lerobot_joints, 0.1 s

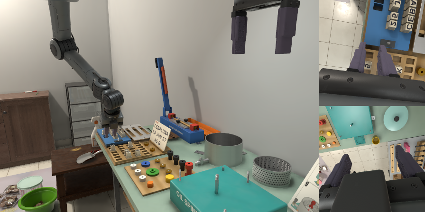R joints -27 118 4 127 -55 5 137, 339 -412 460, 0 0 -100, 0 -100 0, 94. L joints -3 36 -62 91 -4 -85 -22, 193 279 87, 0 50 -87, 100 0 0, 27. Torso joints 733. Base. Camera -26 -740 455, 41 88 -23, 90 -43 -2
{"right_j1.pos": -27.2, "right_j2.pos": 118.2, "right_j3.pos": 3.9, "right_j4.pos": 127.1, "right_j5.pos": -54.8, "right_j6.pos": 5.3, "right_j7.pos": 136.6, "right_grip.pos": 100, "left_j1.pos": -2.8, "left_j2.pos": 35.8, "left_j3.pos": -62.3, "left_j4.pos": 91.0, "left_j5.pos": -4.0, "left_j6.pos": -84.7, "left_j7.pos": -22.2, "left_grip.pos": 29, "t1.pos": 733.4, "forward.pos": 0.0, "left.pos": 0.0, "turn_left.pos": 0.0}

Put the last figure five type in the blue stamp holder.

{"right_j1.pos": -27.2, "right_j2.pos": 118.2, "right_j3.pos": 3.9, "right_j4.pos": 127.1, "right_j5.pos": -54.8, "right_j6.pos": 5.3, "right_j7.pos": 136.6, "right_grip.pos": 100, "left_j1.pos": -0.3, "left_j2.pos": 31.4, "left_j3.pos": -66.0, "left_j4.pos": 86.7, "left_j5.pos": -3.2, "left_j6.pos": -85.3, "left_j7.pos": -20.9, "left_grip.pos": 29, "t1.pos": 733.4, "forward.pos": 0.0, "left.pos": 0.2, "turn_left.pos": 0.0}
